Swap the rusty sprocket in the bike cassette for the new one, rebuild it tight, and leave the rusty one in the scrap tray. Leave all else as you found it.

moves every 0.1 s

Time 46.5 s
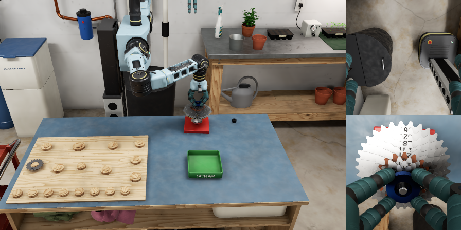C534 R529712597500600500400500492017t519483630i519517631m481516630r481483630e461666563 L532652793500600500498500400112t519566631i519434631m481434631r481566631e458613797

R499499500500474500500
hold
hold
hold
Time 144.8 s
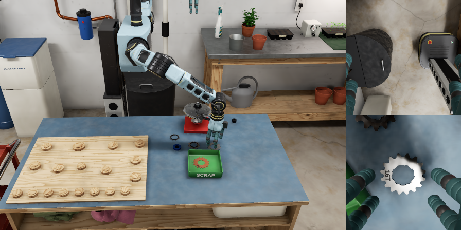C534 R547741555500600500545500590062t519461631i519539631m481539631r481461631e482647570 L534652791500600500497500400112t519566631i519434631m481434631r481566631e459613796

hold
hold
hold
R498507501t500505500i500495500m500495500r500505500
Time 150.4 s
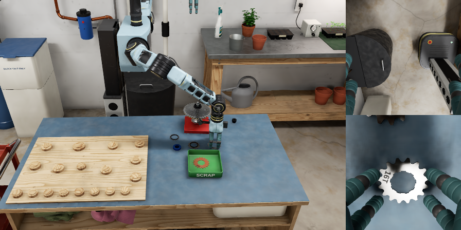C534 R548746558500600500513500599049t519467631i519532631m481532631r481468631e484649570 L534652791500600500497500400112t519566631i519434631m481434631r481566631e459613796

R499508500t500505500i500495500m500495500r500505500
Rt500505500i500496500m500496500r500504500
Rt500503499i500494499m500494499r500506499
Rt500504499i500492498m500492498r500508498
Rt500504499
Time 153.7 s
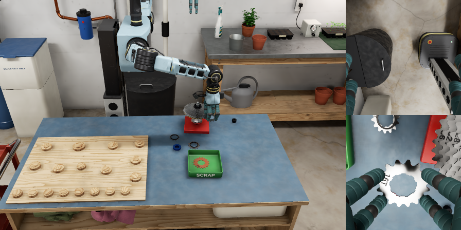C534 R541712571501600500489500599040t519472631i519528631m481528631r481472631e467639566 L534652791500600500497500400112t519566631i519434631m481434631r481566631e459613796

R478478541500490501500
R476486544500490501500e486498498
R476492545501490501500e488498498
R476496544501490500500e491498499
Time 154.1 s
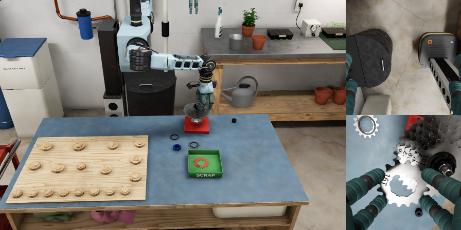C534 R534707585500600499477501597040t519472631i519528631m481528631r481472631e462639565 L534652791500600500497500400112t519566631i519434631m481434631r481566631e460613796

R478498541501491500500e493498499
R482499532501493501500
R487500522501495501500
R492500512
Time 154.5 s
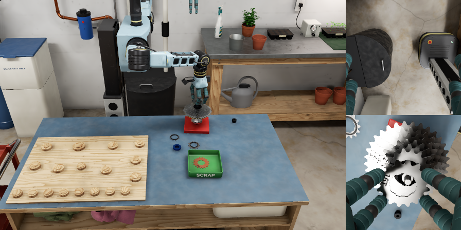C534 R529707596500600500469500595040t519472631i519528631m481528631r481472631e460638565 L534652791500600500497500400112t519566631i519434631m481434631r481566631e460613796

hold
R498500502
hold
hold
hold
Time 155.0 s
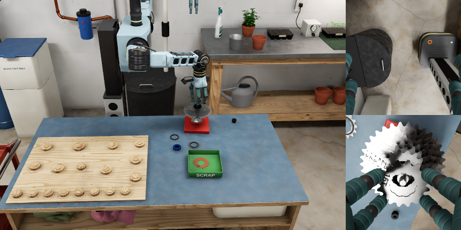C534 R529707597500600500469500595040t519472631i519528631m481528631r481472631e460638565 L534652791500600500497500400112t519566631i519434631m481434631r481566631e460613796

R498503500
R498508500
R498511500
R499511500
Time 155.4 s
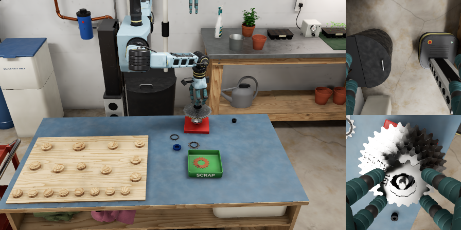C534 R529709597500600500469499595040t519472631i519528631m481528631r481472631e461639565 L534652791500600500497500400112t519566631i519434631m481434631r481566631e460613796

R499509500
R499507500
R499507500
R499506500
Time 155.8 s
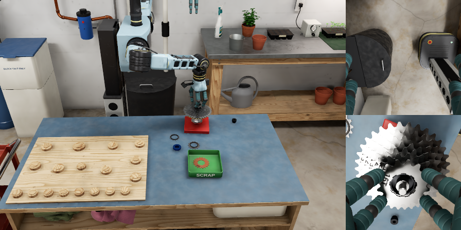C534 R529712597500600500469499595040t519472631i519528631m481528631r481472631e461639565 L534652791500600500497500400112t519566631i519434631m481434631r481566631e460613796

R499507500
R498507500
R498505500
hold
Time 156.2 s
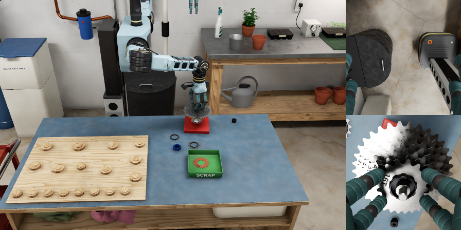C534 R529715597500600500469500595040t519472631i519528631m481528631r481471631e462640565 L534652791500600500497500400112t519566631i519434631m481434631r481566631e460613796

hold
hold
Ri500493499m500493499
R499500500t500503499i500495499m500495499r500506498
Rt500499500i500501500m500501500r500500499
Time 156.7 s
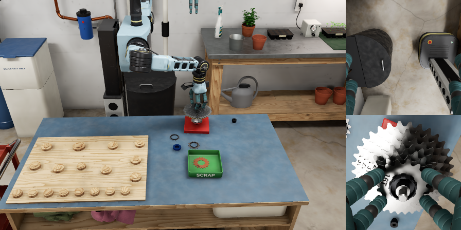C534 R529715597500600500469500595040t519472631i519528631m481528631r481471631e462640565 L534652791500600500497500400112t519566631i519434631m481434631r481566631e459613796

Rt500495500i500505500m500505500r500495500
Rt500494500i500507500m500507500r500494500
hold
hold
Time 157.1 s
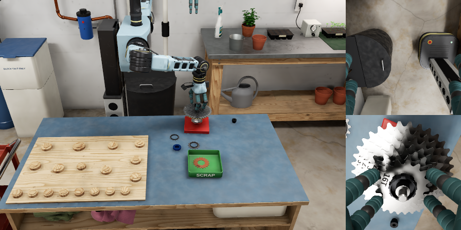C534 R529715597500600500469500595052t519466631i519534631m481534631r481466631e462640565 L534652791500600500497500400112t519566631i519434631m481434631r481566631e460613796

Rm500501500
R498499500
R498493500
R498486500
R498477493500502499500
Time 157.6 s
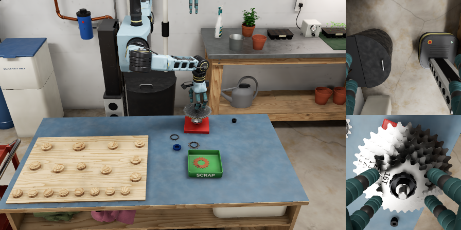C534 R529713597500600500469500595052t519466631i519534631m481534631r481466631e461640565 L534652791500600500497500400112t519566631i519434631m481434631r481566631e460613796

R497472483499505500500
R495477468499512500500e479510494
R492490454500518500500e476510495
R491505445500523500500e477501498
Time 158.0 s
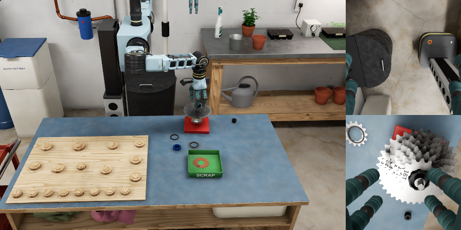C534 R528706588501600500480500598052t519466631i519535631m481534631r481466631e455643563 L534652791500600500497500400112t519566631i519434631m481434631r481566631e460613796

R490517441500526501500e482493501
R490526442499528501500
R490534445499528501500
R492542453499528500500
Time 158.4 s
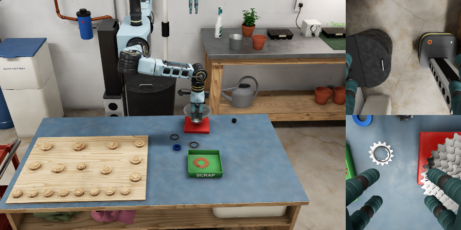C534 R525714569500600501511499599052t519466631i519535631m481534631r481466631e450641564 L534652791500600500497500400112t519566631i519434631m481434631r481566631e460613796

R493550463499528500500
R495556476499527500500
R496557487498525500500
R498549495498521500500
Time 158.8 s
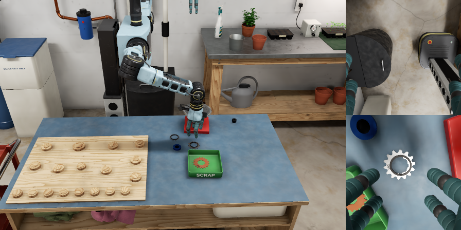C534 R523731559500600501541499591052t519466631i519535631m481534631r481466631e452648562 L534652791500600500497500400112t519566631i519434631m481434631r481566631e460613796

R498536498499516500500
R498521500
R499510500499504499500
R499503501
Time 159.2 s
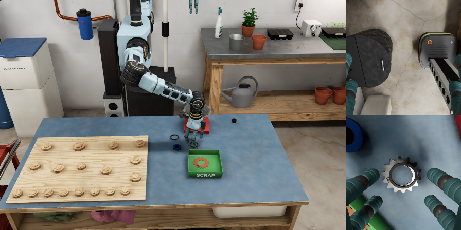C534 R523741558500600500554500584052t519466631i519535631m481534631r481466631e454653561 L534652791500600500497500400112t519566631i519434631m481434631r481566631e460613796

hold
hold
R498507500t500502500i500498500m500498500r500502500
R498515500500501500500t500505500i500495500m500495500r500505500
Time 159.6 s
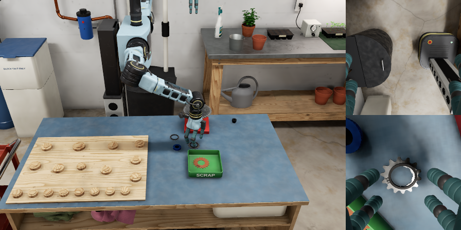C534 R523742558500600500554500584052t519466631i519534631m481534631r481466631e454653561 L534652791500600500497500400112t519566631i519434631m481434631r481566631e460613796

R498517500
R499514500t500505500i500495500m500495500r500505500
R499508500500500500500t500504500i500495500m500495500r500505500
Rt500504500i500495500m500495500r500505500
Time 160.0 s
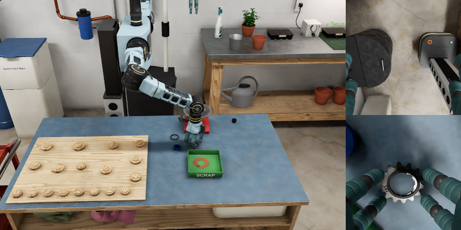C534 R523747558500600500554500584040t519472631i519529631m481528631r481471631e454657561 L534652791500600500497500400112t519566631i519434631m481434631r481566631e460613796

Rt500504500i500495500m500495500r500505500
Rt500504500i500495500m500495500r500505500
Rt500504500i500495500m500495500r500505500
Rt500504500i500496500m500495500r500505500
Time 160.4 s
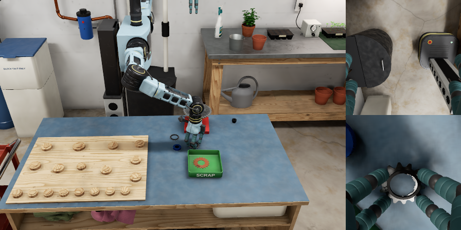C534 R523747558500600500554500584030t519477631i519523631m481523631r481477631e454658561 L534652791500600500497500400112t519566631i519434631m481434631r481566631e460613796

Rt500504500i500496500m500496500r500505500
Rt500504500i500496500m500496500r500505500
Rt500504500i500496500m500496500r500505500
Rt500504500i500496500m500496500r500505500
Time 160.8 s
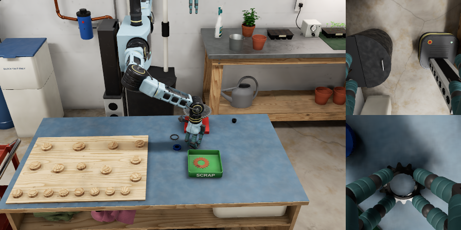C534 R523747558500600500554500584020t519482631i519518631m481518631r481483631e454658561 L534652791500600500497500400112t519566631i519434631m481434631r481566631e460613796

Rt500504500i500496500m500496500r500505500
Rt500504500i500496500m500496500r500505500
Rt500504500i500496500m500496500r500505500
Rt500504500i500501500m500501500r500499500
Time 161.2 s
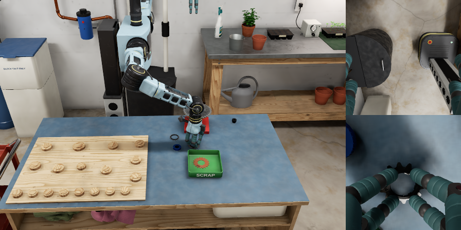C534 R523747558500600500554500584012t519487631i519515631m481515631r481487632e454657561 L534652791500600500497500400112t519566631i519434631m481434631r481566631e460613796

Rt500501500i500497499m500497499r500503499
Rt500503498i500492497m500492497r500508496
Rt500504498i500491497m500491497r500509497
Rm500491497
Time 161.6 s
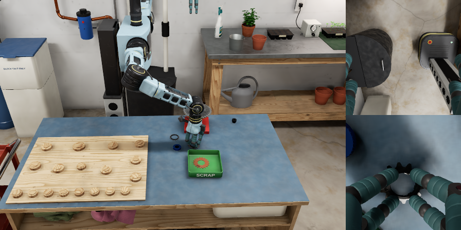C534 R523747558500600500554500584012t519487631i519515631m481515631r481487631e454657561 L534652791500600500497500400112t519566631i519434631m481434631r481566631e460613796

R499500500
hold
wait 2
R499499500
R499497500
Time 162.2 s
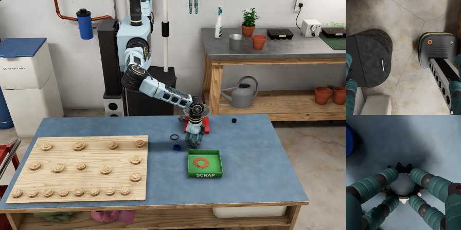C534 R523747558500600500554500584012t520487631i519515631m481514631r481487631e454658561 L534652791500600500497500400112t519566631i519434631m481434631r481566631e460613796

R499494500
R499489500500498500500
R499482501500497500500
R500465504500494500500
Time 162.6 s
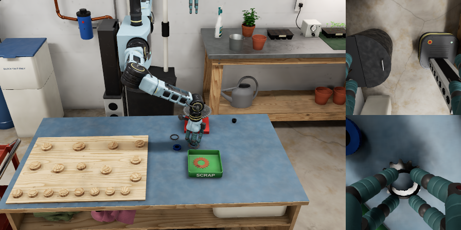C534 R523743558500600500552500585012t520487631i519515631m481514631r481487631e454655561 L534652791500600500497500400112t519566631i519434631m481434631r481566631e460613796

R501449509500491500500
R501438515500490500500
R501434521500489500500e491467507
R502436527501489500500e493473507
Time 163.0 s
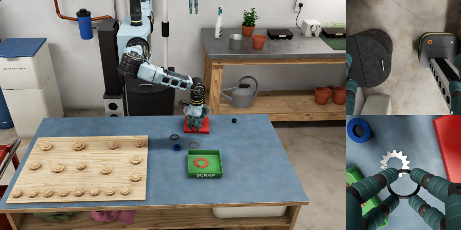C534 R524722563500600499542500591012t520487631i519515631m481514631r481487631e451644563 L534652791500600500497500400112t519566631i519434631m481434631r481566631e460613796

R504440534501489500500
R506453546501488500500
R507467556501488501500
R508484561500489501500e521513497
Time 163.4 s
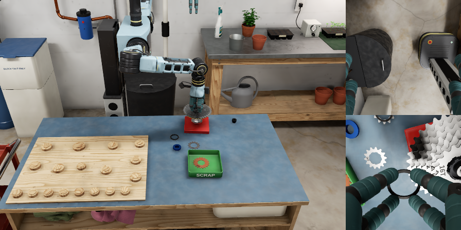C534 R526707579500600500529500596012t520487631i519515631m481514631r481487631e451640564 L534652791500600500497500400112t519566631i519434631m481434631r481566631e460613796

R508494560500490500500e525506500
R506500550501492500500
R504502537
R501501521502497500500
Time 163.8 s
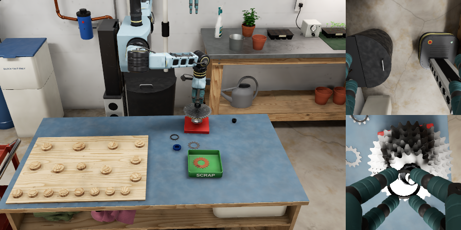C534 R529707595499600499521501598012t520487631i519515631m481514631r481487631e459640565 L534652791500600500497500400112t519566631i519434631m481434631r481566631e460613796

R500501510
hold
hold
hold
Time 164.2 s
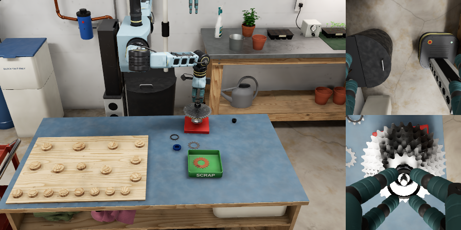C534 R529707596500600500520500598012t520487631i519515631m481514631r481487631e460639565 L534652791500600500497500400112t519566631i519434631m481434631r481566631e460613796

hold
R498503500500500499500
R498507500
R498510499
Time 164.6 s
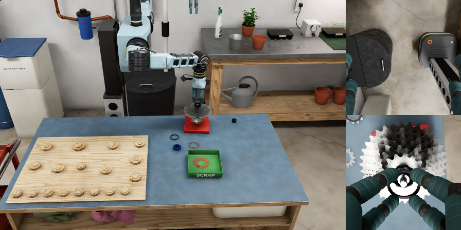C534 R529709596500600500520500598012t520487631i519515631m481514631r481487631e460640565 L534652791500600500497500400112t519566631i519434631m481434631r481566631e460613796

R499511499
R499510500
R499508500
R498507500
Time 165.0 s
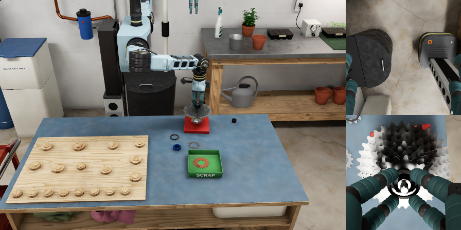C534 R529712596500600500520500598012t520487631i519515631m481514631r481487631e461641565 L534652791500600500497500400112t519566631i519434631m481434631r481566631e460613796

R499506500
R499505500
R499505500
hold
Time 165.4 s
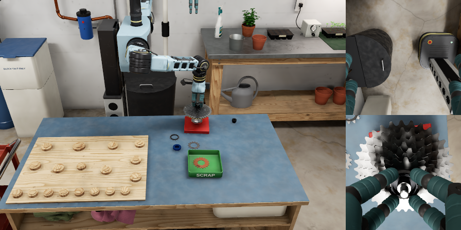C534 R529714596500600500520500598012t520487631i519515631m481514631r481487631e461641565 L534652791500600500497500400112t519566631i519434631m481434631r481566631e460613796

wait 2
Rt499503498m500492497
Rt499497500i500498499m500499499r500501498
Rt499486501i500511500m500511500r500488500
Rt499480501i500519500m500520500r500479500
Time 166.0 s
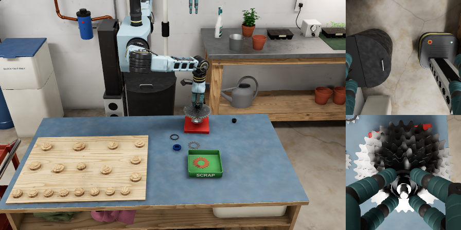C534 R529714596500600500520500598018t519482631i519516631m481516631r481485631e461641565 L534652791500600500497500400112t519566631i519434631m481434631r481566631e460613796

Rt500482500i500519500m500519500r500480500
Rt500490500i500512500
Rm500506500
hold
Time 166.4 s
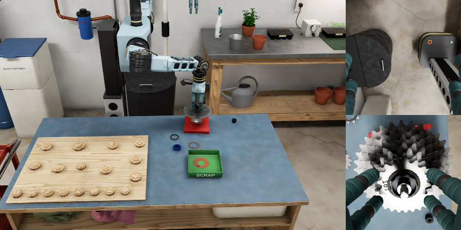C534 R529714596500600500520500598053t519465631i519535631m481534631r481466631e461641565 L534652791500600500497500400112t519566631i519434631m481434631r481566631e460613796

R499498500
R498492499
R498485496
R496481485500502500500
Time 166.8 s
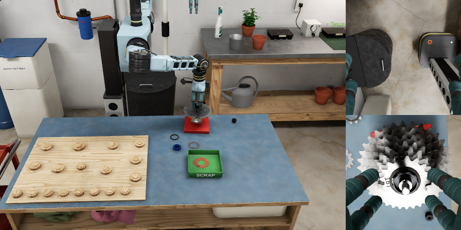C534 R529711596500600500520500598054t519465631i519535631m481535631r481465631e460641564 L534652791500600500497500400112t519566631i519434631m481434631r481566631e460613796

R495480470499504500500
R492487455499506500500e477513494
R490495445500508500500e476498499
R489505440500509500500e478488502
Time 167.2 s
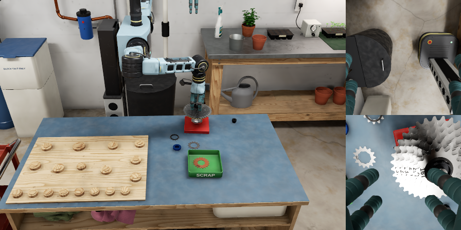C534 R527708581501600501527499596054t519465631i519535631m481535631r481465631e453645563 L534652791500600500497500400112t519566631i519434631m481434631r481566631e460613796

R489513440499510500500e484485504
R490525445499510500500
R492537452499510500500
R493549464499510501500
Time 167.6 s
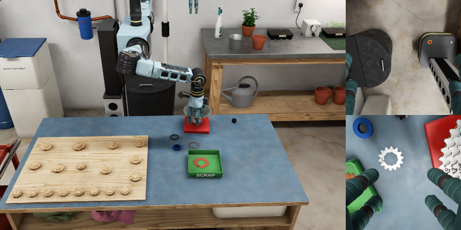C534 R524717563501600501538499592054t519465631i519535631m481535631r481465631e449642564 L534652791500600500497500400112t519566631i519434631m481434631r481566631e460613796

R495556476499509501500
R496558487499509500500
R497555494499508500500
R498544499499507499500
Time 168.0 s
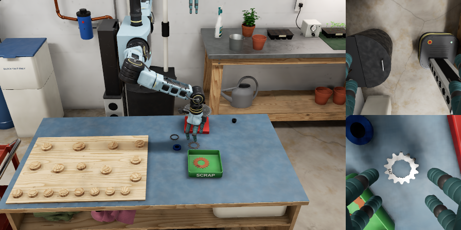C534 R523736558500600501547499588054t519465631i519535631m481535631r481465631e452650562 L534652791500600500497500400112t519566631i519434631m481434631r481566631e460613796

R499531500499505499500
R498517501
R499507500499501500500
hold
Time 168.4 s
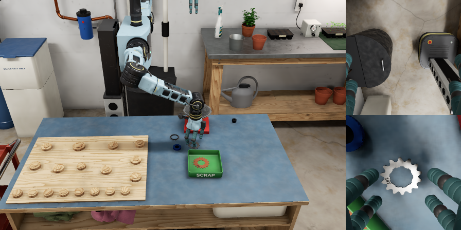C534 R523742558500600500550500587054t519465631i519535631m481535631r481465631e453654561 L534652791500600500497500400112t519566631i519434631m481434631r481566631e460613796

hold
hold
R498507500500498500500t500506500i500494500m500494500r500506500
R497515499500496500500t500504500i500498500m500498500r500502500
R497517499500496500500t500505499i500493499m500493499r500507499
